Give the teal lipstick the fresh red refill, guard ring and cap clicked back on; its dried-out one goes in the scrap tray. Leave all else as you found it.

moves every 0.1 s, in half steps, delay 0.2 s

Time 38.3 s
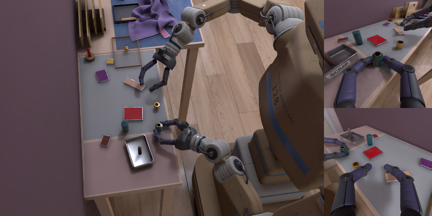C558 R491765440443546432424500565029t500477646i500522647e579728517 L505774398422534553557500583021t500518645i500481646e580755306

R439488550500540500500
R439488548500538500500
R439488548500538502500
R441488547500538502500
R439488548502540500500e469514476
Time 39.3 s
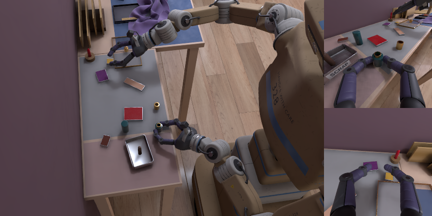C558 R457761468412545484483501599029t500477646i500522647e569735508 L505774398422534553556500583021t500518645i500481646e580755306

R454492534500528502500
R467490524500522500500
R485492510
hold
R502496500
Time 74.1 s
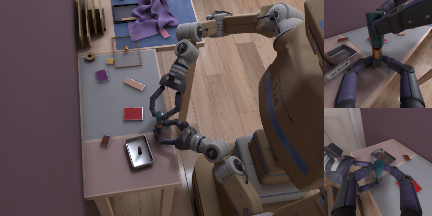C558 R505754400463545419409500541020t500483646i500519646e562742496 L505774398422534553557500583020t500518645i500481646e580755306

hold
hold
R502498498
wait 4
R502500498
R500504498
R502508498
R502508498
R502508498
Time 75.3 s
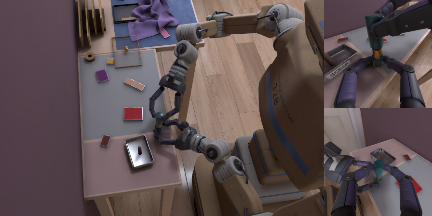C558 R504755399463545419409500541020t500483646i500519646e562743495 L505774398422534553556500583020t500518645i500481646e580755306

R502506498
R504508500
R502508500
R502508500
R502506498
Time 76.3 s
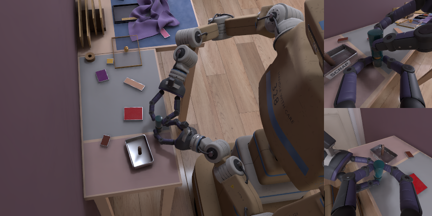C558 R505761399463545419409500541020t500483646i500519646e564745495 L505774398422534553556500583020t500518645i500481646e580755306

R502504498
hold
hold
Rt500507498i500490497
Rt500499500i500499500
Rt500498500i500502500
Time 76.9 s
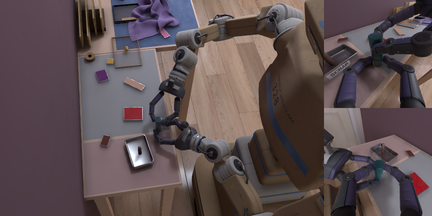C558 R505762399463545419409500541020t500483646i500519646e565746495 L505774398422534553556500583020t500518645i500481646e580755306

R502494500t500496500i500504500
R502476500t500493500i500506500
R504460500t500493500
R511462495t500496500i500502500
R521472491
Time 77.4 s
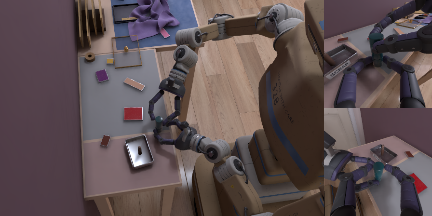C558 R505759399463545419409500541031t500477646i500524647e564745495 L505774398422534553556500583020t500518645i500481646e580755306

R527486487
R527500487
R519514492
R510522499
R504528502
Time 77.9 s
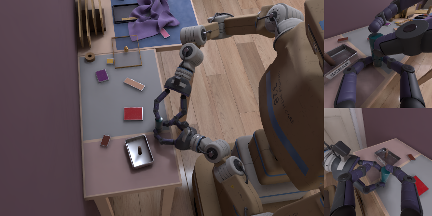C558 R510756397463545419409500541035t500474646i500526647e563744495 L505774398422534553556500583020t500518645i500481646e580755306

R504536502
R506540503
R506544501
Ri500501502
R508540503
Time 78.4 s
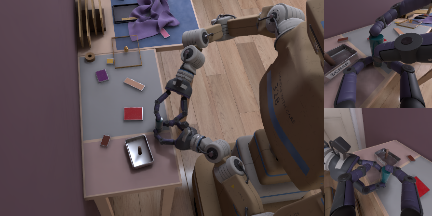C558 R510757397461541418409497541034t500474646i500524645e567747496 L505774398422534553556500583020t500518645i500481646e580755306

R508530501i500502503
R508518501i500502503
R506506499i500502503
R502494500i500501503
R492488503
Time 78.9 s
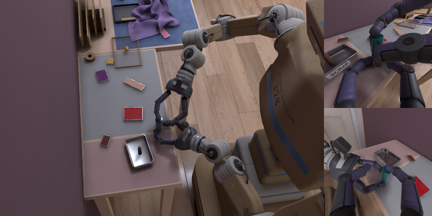C558 R510757397462543418409497541034t500474646i500525646e567747496 L505774398422534553557500582020t500518645i500481646e580755306

R481484508
R475494511i500499499
R479512509i500499498
R487528506
R496534502
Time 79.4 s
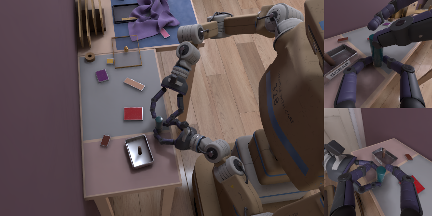C558 R506756399463545419409500541034t500474646i500525648e563744495 L505774398422534553556500583020t500518645i500481646e580755306

R502524500
hold
hold
hold
Rt500505500i500495500
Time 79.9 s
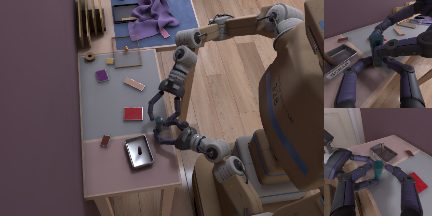C558 R504762400463545419409500541034t500474646i500525647e565746495 L505774398422534553557500583020t500518645i500481646e580755306

Li500516494
Rt500505500i500495500
Rt500505500i500495500
Rt500505500i500495500
Rt500501500i500499500
Rt500506497i500490496
Rt500512495i500480492
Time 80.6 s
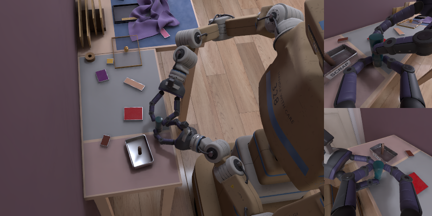C558 R504762400463545419409500541022t500481647i500520647e565746495 L505774398422534553556500583020t500518645i500481646e580755306

Rt500517492i500474488
hold
Rt500517493
hold
R502494500
R502492500
hold
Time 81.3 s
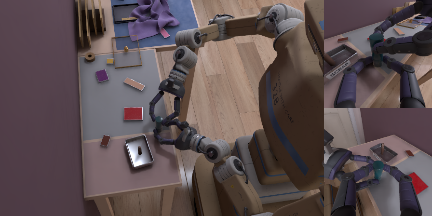C558 R504762400463545419409500541019t500482645i500518646e565746495 L505774398422534553557500582020t500518646i500481646e580755306

R504492498
hold
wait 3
R502496500t500509497i500487495 L502498498t500495498i500508497
R502498500t500501500i500499500 Lt500501500i500501500
Rt500498500i500502500 Lt500502500i500498500
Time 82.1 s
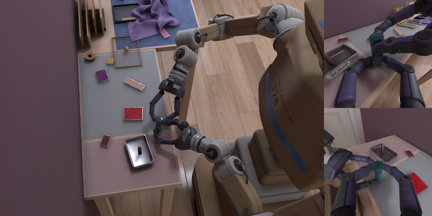C558 R504761400463545419409500541019t500482645i500518646e565746495 L505774398422534553557500582020t500518646i500481646e580755306

R504496502t500496500i500504500 L504496498t500504500i500496500
R510488513t500489500i500510500 L517490490t500510500i500489500
R515478528t500481500i500518500 L532482480t500517500i500483500
R523464544t500486500i500515500 L545472470i500486500
R526452551i500509500 L552462464
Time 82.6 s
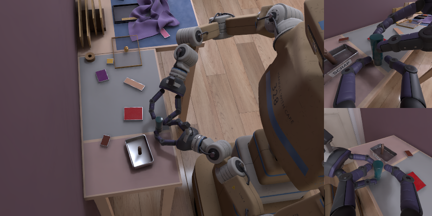C558 R505760402463545419409500541034t500474646i500525647e565745496 L507773397423534553557500582035t500526646i500475646e581755305

R528444553 L554452461e515496458
R526442551 L552450464e512494462
R521452540 L541458473e509496475
R515466528 L530470480e508498483
R508480513 L517484488e503500492
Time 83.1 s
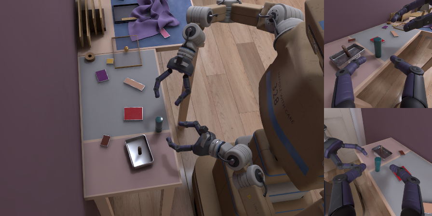C558 R512747415463545419409500542057t500463646i500536647e570735509 L520762388423534553557500582058t500538646i500463646e585755295

R502492504
hold
L502496500
hold
hold
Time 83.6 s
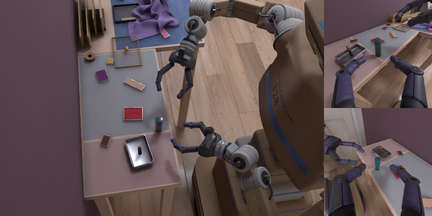C558 R513744418463545419409500541057t500463646i500536647e572731512 L522760386423534553557500583058t500538646i500463646e586755293

hold
hold
hold
hold
hold
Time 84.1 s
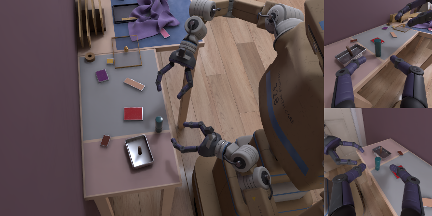C558 R513745418463545419409500541057t500463646i500536647e572732512 L522760386423534553556500583058t500538646i500463646e586755293

done
